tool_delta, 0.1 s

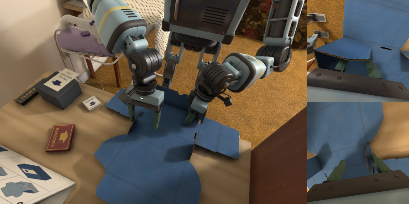R -10 488 308, -1 95 -31, -91 12 40, 78. L 165 549 369, -23 97 -10, -41 -19 -89, 50. Base. Camera 565, 3 78 63, 100 -4 0

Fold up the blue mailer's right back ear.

R482531509490493499526 L503500511511500498499 B500500500
